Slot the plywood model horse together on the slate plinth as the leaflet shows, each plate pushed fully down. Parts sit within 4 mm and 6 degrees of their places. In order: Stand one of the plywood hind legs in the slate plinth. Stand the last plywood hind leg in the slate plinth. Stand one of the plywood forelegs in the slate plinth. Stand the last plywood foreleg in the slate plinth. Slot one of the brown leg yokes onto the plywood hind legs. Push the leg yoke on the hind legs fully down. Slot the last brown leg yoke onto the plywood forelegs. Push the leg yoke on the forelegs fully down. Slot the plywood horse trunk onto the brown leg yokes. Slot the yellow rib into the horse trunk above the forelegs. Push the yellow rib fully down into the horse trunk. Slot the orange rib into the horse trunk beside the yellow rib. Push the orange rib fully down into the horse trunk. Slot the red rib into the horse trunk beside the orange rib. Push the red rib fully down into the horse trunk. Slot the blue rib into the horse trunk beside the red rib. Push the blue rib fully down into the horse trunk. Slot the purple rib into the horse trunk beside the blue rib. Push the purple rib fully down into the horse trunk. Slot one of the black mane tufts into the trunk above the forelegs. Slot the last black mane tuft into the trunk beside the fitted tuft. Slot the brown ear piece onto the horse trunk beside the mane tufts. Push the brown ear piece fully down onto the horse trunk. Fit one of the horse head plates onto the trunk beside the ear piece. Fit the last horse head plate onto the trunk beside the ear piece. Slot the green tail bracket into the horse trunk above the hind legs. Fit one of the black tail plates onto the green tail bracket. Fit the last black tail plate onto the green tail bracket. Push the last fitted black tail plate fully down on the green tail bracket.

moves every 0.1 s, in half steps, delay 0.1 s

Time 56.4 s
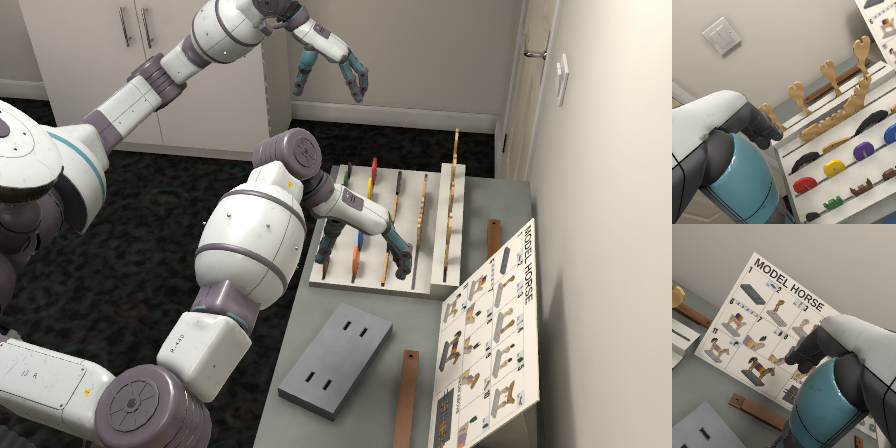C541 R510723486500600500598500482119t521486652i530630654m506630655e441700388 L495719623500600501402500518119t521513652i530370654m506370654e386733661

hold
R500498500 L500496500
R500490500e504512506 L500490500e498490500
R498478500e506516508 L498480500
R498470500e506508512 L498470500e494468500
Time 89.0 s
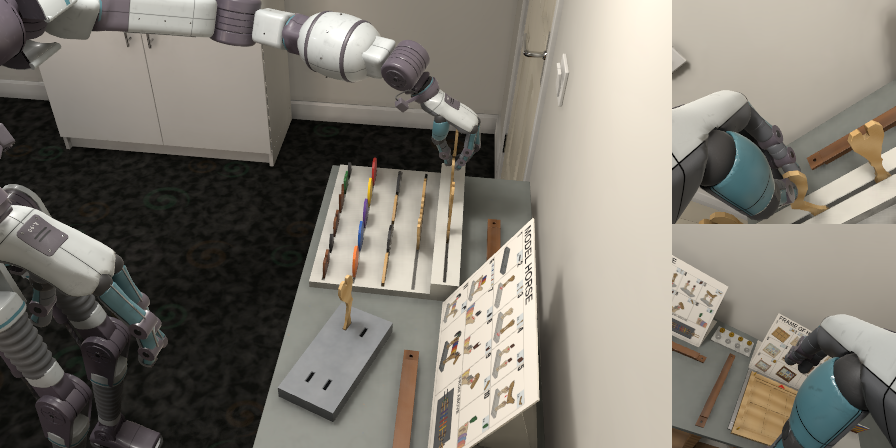C541 R432655387501600500595499469119t521486652i530630654m506630655e308654376 L566748595504600501401504517000t522453652i534434654m510433654e440690659

hold
hold
L498478500
L498456500
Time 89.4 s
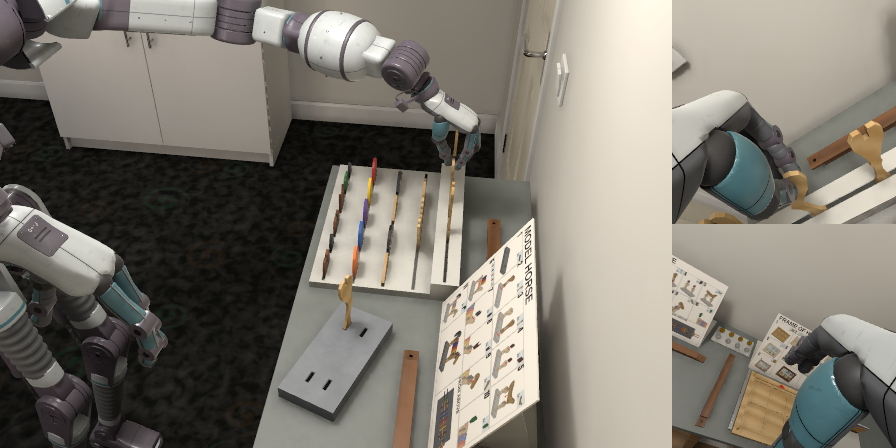C541 R432655387501600500595499469119t521486652i530630654m506630655e308654376 L566748594504600501401503517000t522453652i534434654m510433654e440689659

L488436498
L470436495500500502500
L435442482500504502500
L407448465500506502500
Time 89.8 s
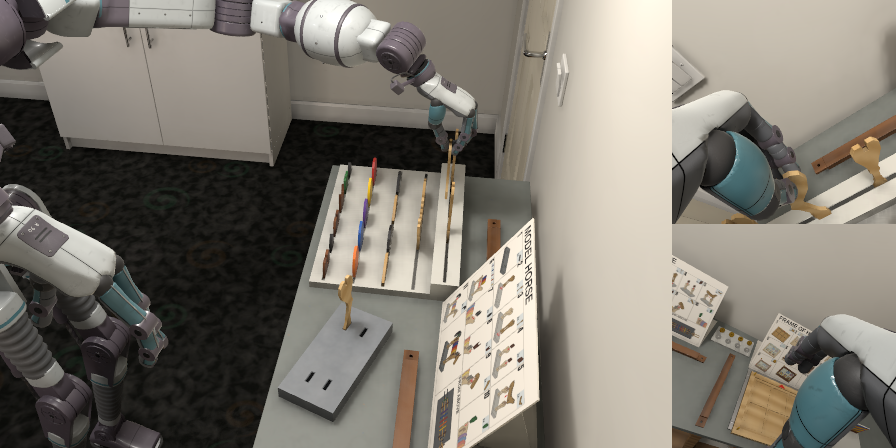C541 R432655387501600500595499469119t521486652i530630654m506630655e308654376 L562735594504600501401503517000t522453652i534434654m510433654e439686662

L392464444500510500500e472484547
L395472426500512502500
L404484405500512502500
L418488393500512502500
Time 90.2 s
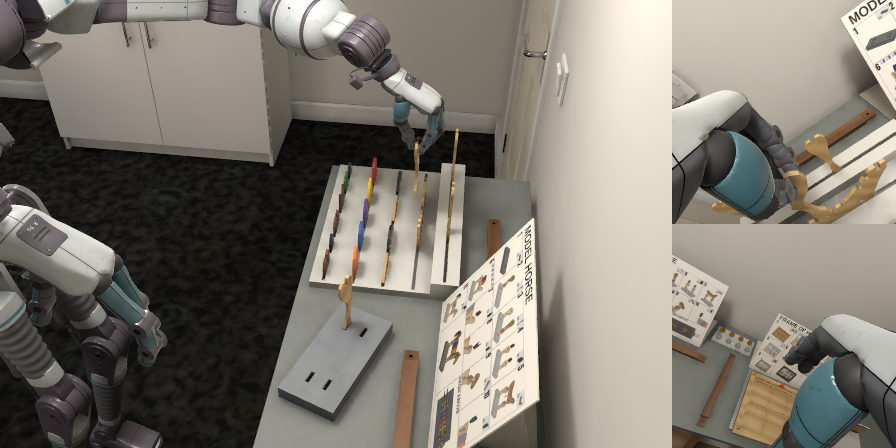C541 R432655387501600500595499469119t521486652i530630654m506630655e308655376 L541728582504600501403504524000t522453652i534434654m510433654e434683671

L430494383498514502500
L438498380498514504500e528514455
L447500376500514502500e536516441
L455500374500514502500e539518430
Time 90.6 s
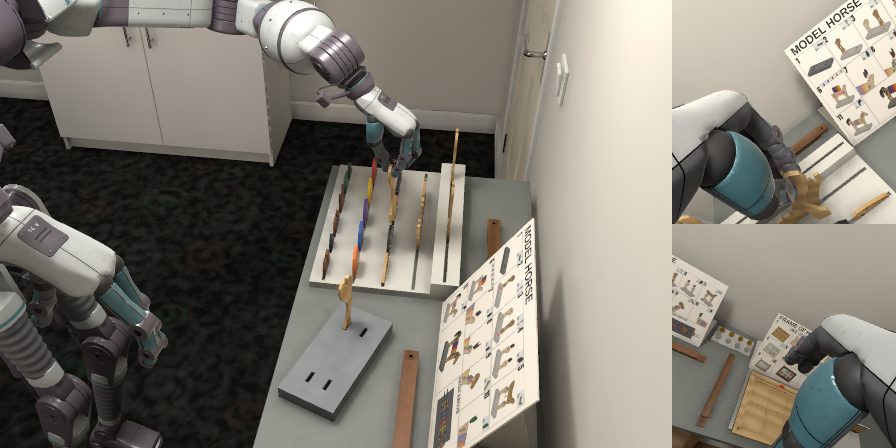C541 R432655387500600500595499469119t521486652i530630654m506630655e308655376 L527727558504600500405503532000t522453652i534434654m510433654e437686665

L459504369500514502500e541524420
L465506369500514502500e539524417
L471508369498514500500e537522411
L473512369498512500500e535522407
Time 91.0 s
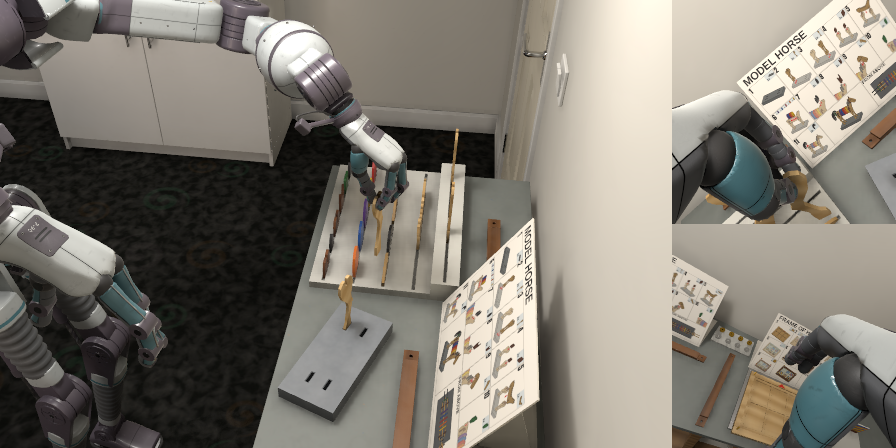C541 R432655387500600500595500469119t521486652i530630654m506630655e308655376 L519728532503600499409503541000t522453652i534434654m510433654e445690650

L473520371500510500500e530524403
L473530375500510500500e524526401
L476546391t504472489e513530415
L477558415498504498500e504534434
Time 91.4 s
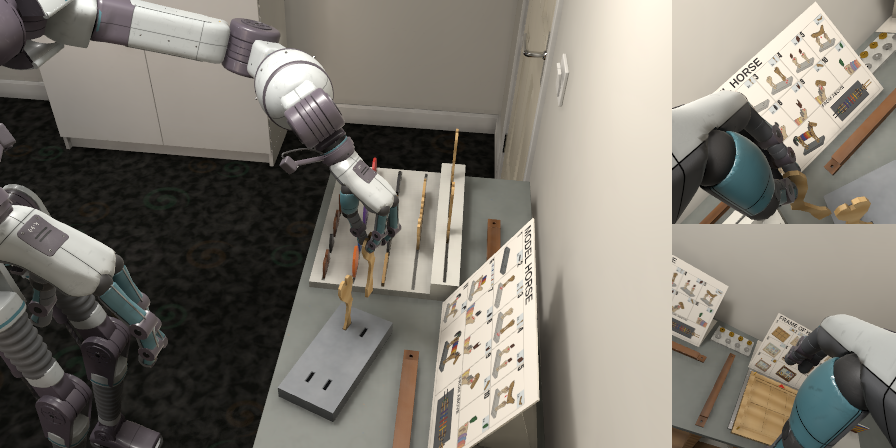C541 R432655387500600500595499469119t521486652i530630654m506630655e308655376 L514733506502600499412502548000t522453652i534434654m510433654e451695630

L484564453e495534464
L493552484
L500530502
hold
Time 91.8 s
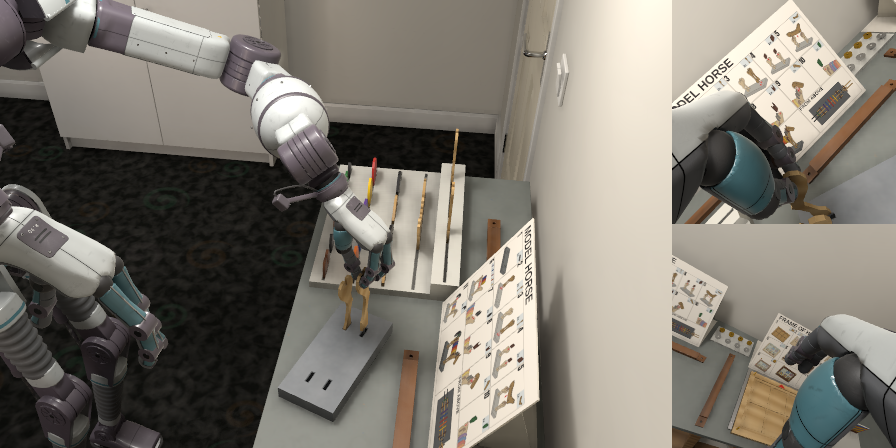C541 R432655387501600500595499469119t521486652i530630654m506630655e308655376 L511744497503600499413503549000t522453653i534433654m510433654e451701621

hold
hold
hold
hold
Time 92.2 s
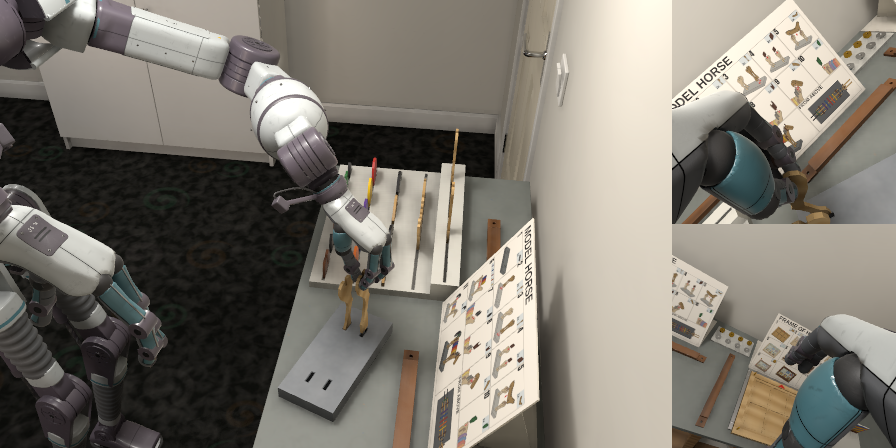C541 R432655387501600500595499469119t521486652i530630654m506630655e308654376 L511745497503600498413504549000t522453653i534433654m510433654e451702621

hold
L500502500
L500502500
hold
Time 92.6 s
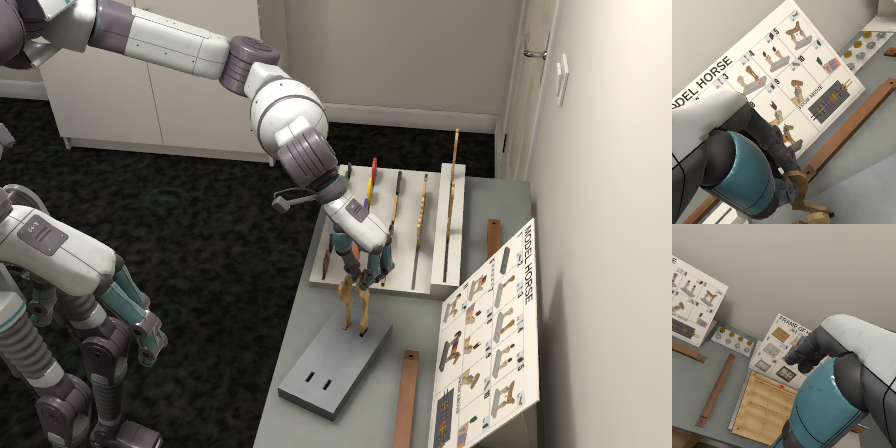C541 R432655387501600500595499469119t521486652i530630654m506630655e308654376 L511745497503600498413504549000t522453653i534433654m510433654e451702621

hold
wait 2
L502502500502502502500
L502506500
L502510500500502502500
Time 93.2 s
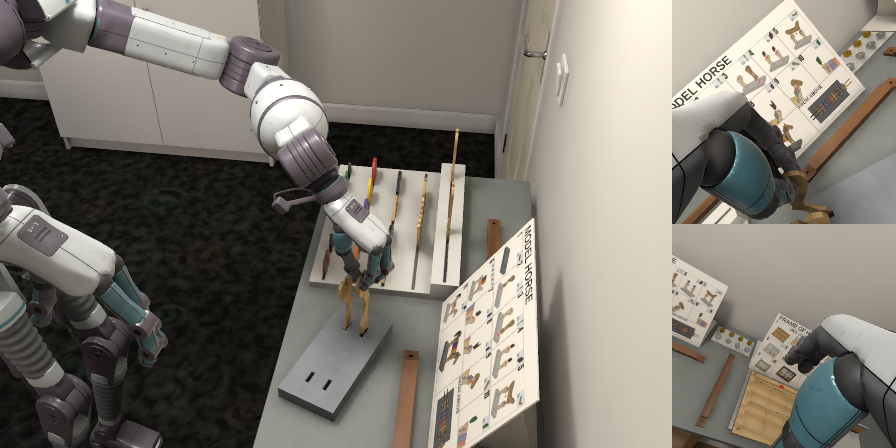C541 R432655387501600500595499469119t521486652i530630654m506630655e308654376 L511745497503600499413503549000t522453653i534433654m510433654e451702621

L500514500
L500512500
L500510500
L500512500
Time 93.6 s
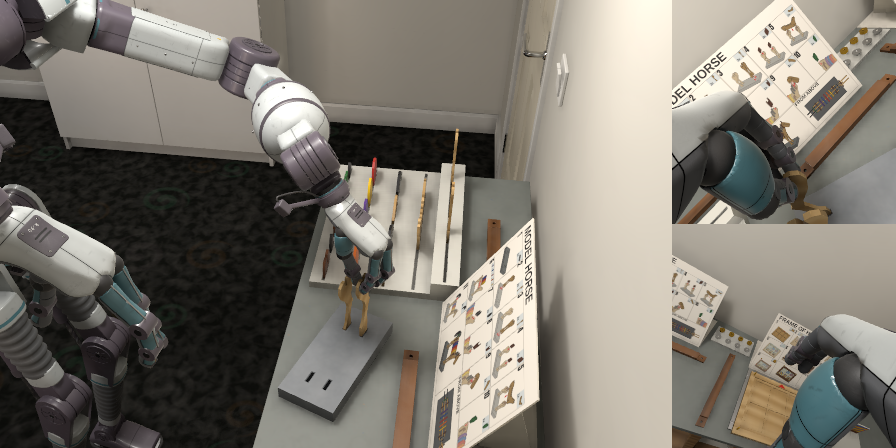C541 R432655387501600500595499469119t521486652i530630654m506630655e308654376 L511747497502600499413502550000t522453653i534433654m510433654e450702621

L500512500
L500512500
L500512500
L500512500
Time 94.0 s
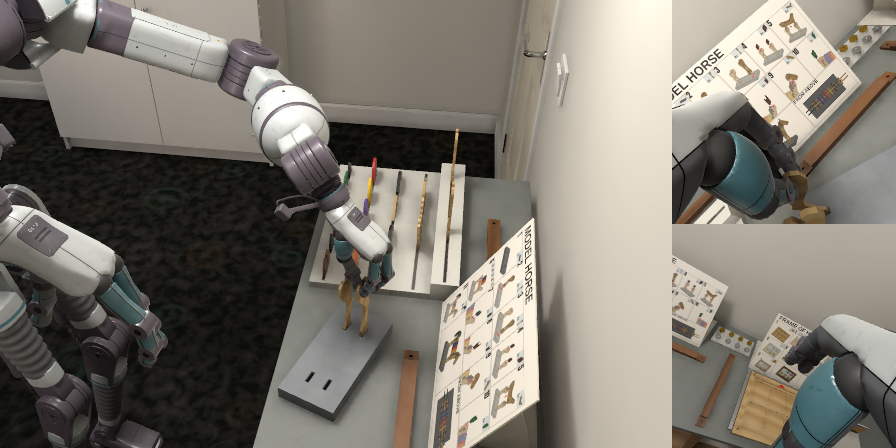C541 R432655387501600500595499469119t521486652i530630654m506630655e308654376 L511750497502600499413502550000t522453653i534433654m510433654e450703621

L500512500
L500508500
L500508500
L500506500
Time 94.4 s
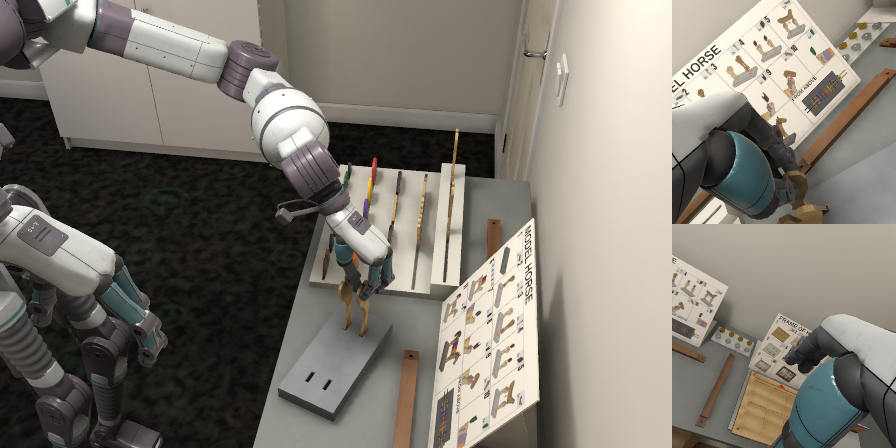C541 R432655387501600500595499469119t521486652i530630654m506630655e308654376 L511752497502600499413502550000t522453653i534433654m510433654e449705621

L500506500
hold
L500502500
hold
hold
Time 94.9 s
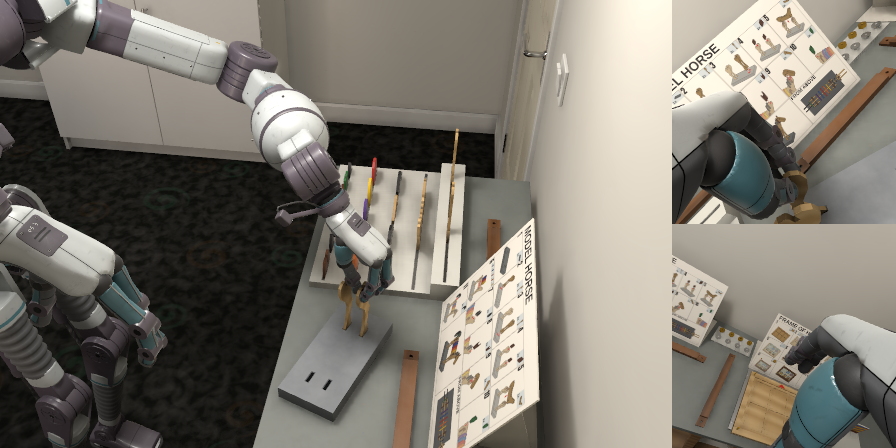C541 R432655387501600500595499469119t521486652i530630654m506630655e308654376 L511753497502600499413502550000t522453653i534433654m510433654e449705620

Lt502485495i498507497m499507497
Lt500501500i500501500m500501500
Li500499500m500499500
hold
Lt500500499i500499500m500499500
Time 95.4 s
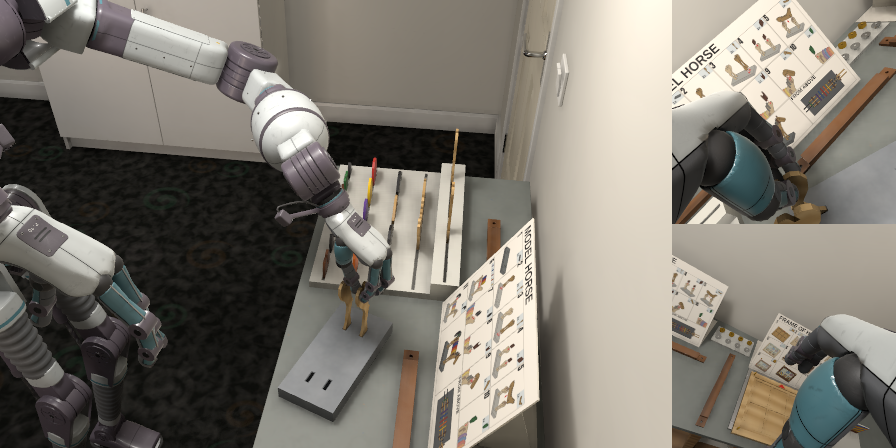C541 R432655387501600500595499469119t521486652i530630654m506630655e308654376 L511753497502600499413502550004t522456653i535432655m510432654e449705620

Li500499500m500499500
Lt500504500i500495500m500495500
Lt500506500i499492499m500491499
Lt500505501i499494500m499494500
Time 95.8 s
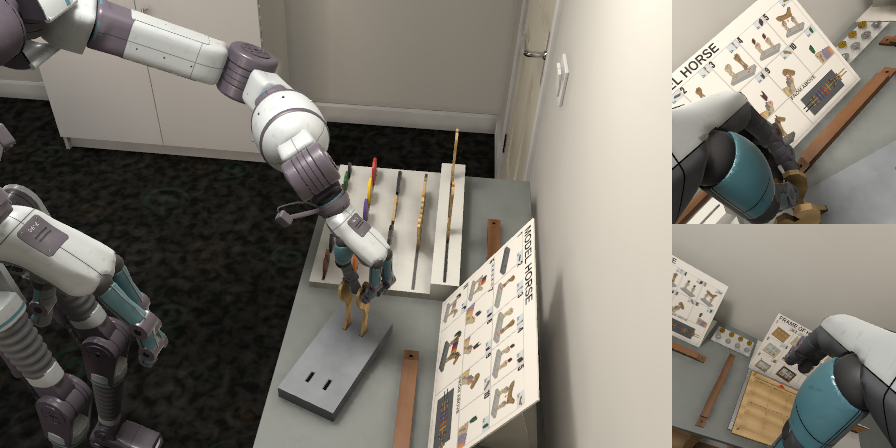C541 R432655387501600500595499469119t521486652i530630654m506630655e308654376 L511753497502600499413502550009t522458653i534429655m510429654e449705620

Lt500501500
L500490500
L500474500
L500456500e512476502
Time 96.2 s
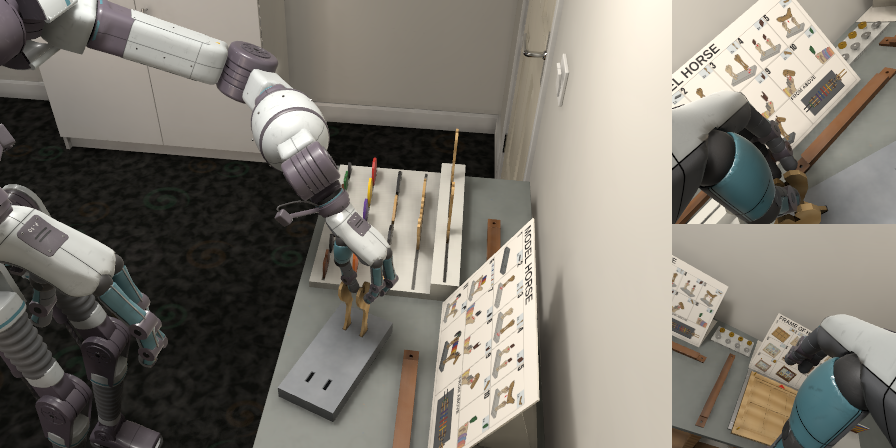C541 R432655387501600500595499469119t521486652i530630654m506630655e308654376 L511752497502600499413502550017t522461653i534424655m509424654e449705620

L500446502
L513438520500498500500
L532428545500494500500
L551430572502490500500
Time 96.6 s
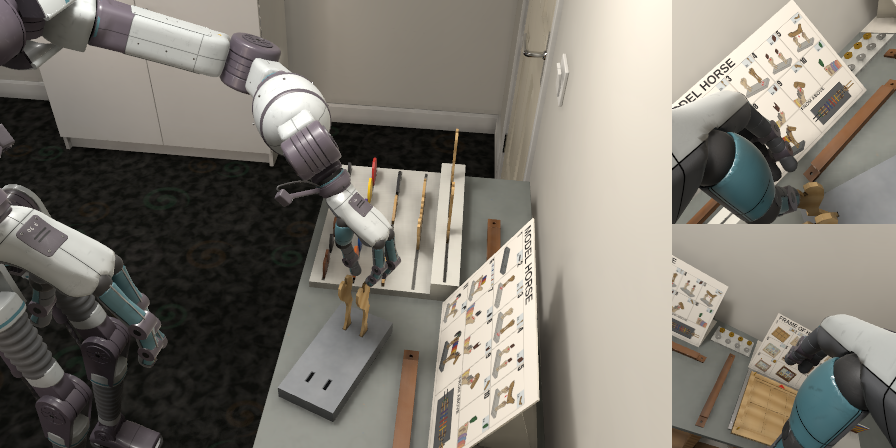C541 R432655387501600500595499469119t521486652i530630654m506630655e308654376 L513740500502600499413503549016t522460653i534424655m509424654e451700622

L565440590500488500500e502458552
L572458603500486502500e496464556
L574464607500484500500e494470556
L574472607500482500500e492474550
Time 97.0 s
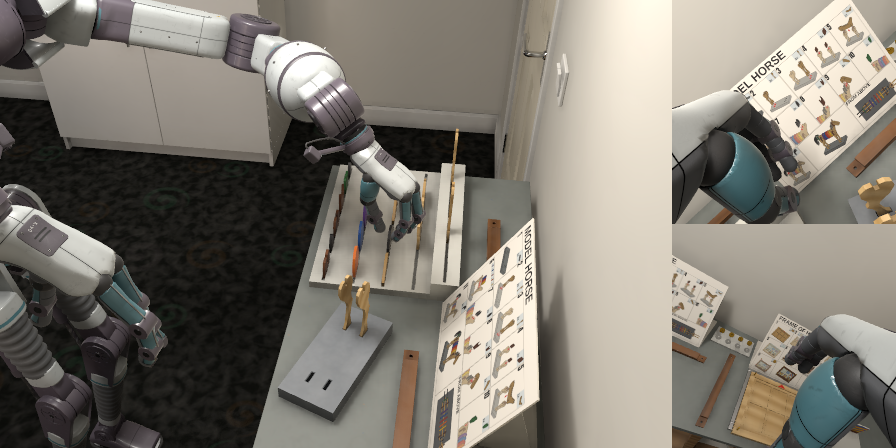C541 R432655387501600500595499469119t521486652i530630654m506630655e308654376 L526729518502600499409503541016t522460653i534424655m509424654e452692632

L576478607500482500500e492478546
L578478607500482498500e492478542
L576486607502482498500e491480538
L576490607502482498500e491482534
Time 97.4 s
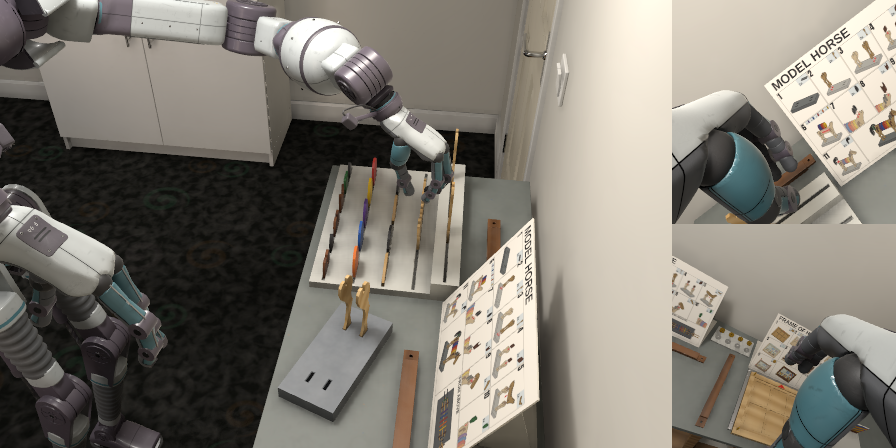C541 R432655387501600500595499469119t521486652i530630654m506630655e308654376 L541725540503600499404503529016t522460653i534424655m509424654e450688641

L578492609500484498500e491484530
L572512603500486500500e491492524
L566534596500488500500e491502518
L549548568500492498500e490510510
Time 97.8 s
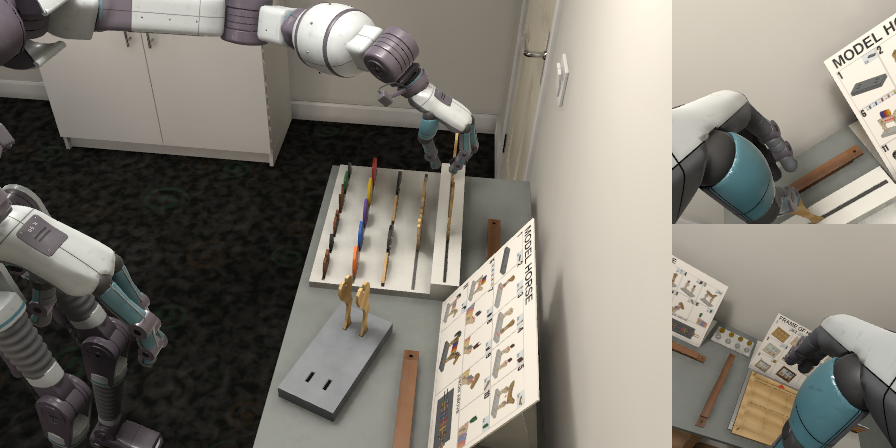C541 R432655387501600500595499469119t521486652i530630654m506630655e308654376 L557725562503600500402503519016t522460653i534424655m509424654e448684647

L527554537
L508540512
L500522500
L498504498
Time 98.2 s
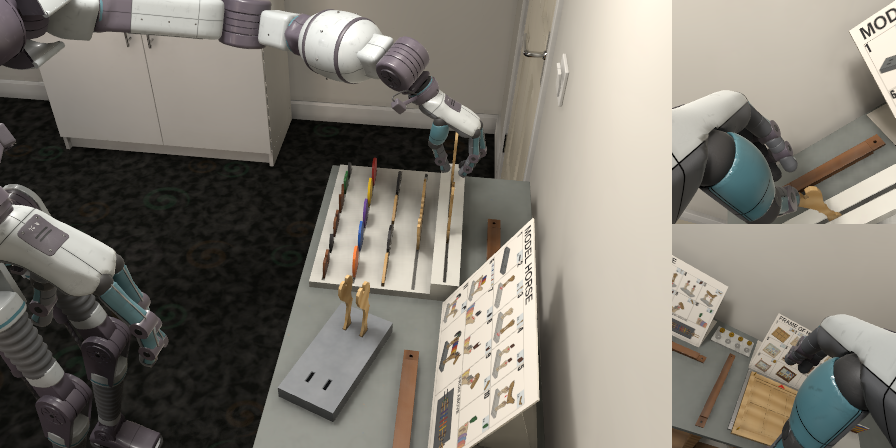C541 R432655387500600500595499469119t521486652i530630654m506630655e308654376 L562734569503600500401503517016t522460653i534424655m509424654e447687649

hold
hold
L502518500
L502536500502500500500
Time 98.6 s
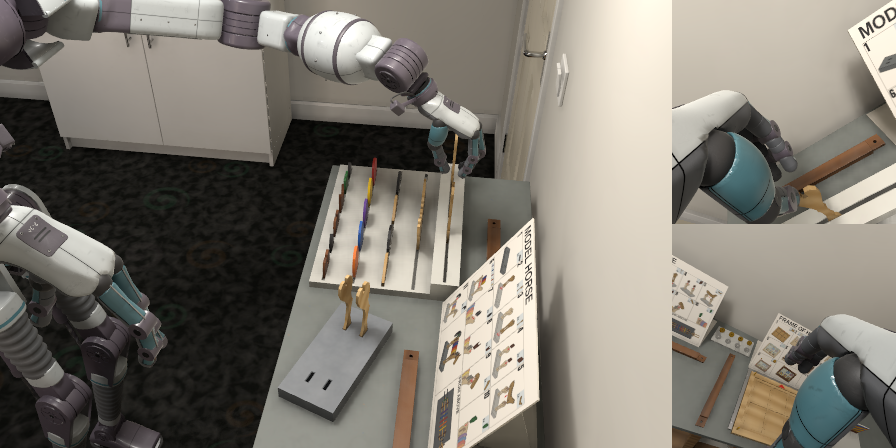C541 R432655387501600500595499469119t521486652i530630654m506630655e308654376 L562734569504600500401504517016t522460653i534424655m509424654e446687649

L502552500
L500552498
L500546500
L500534500
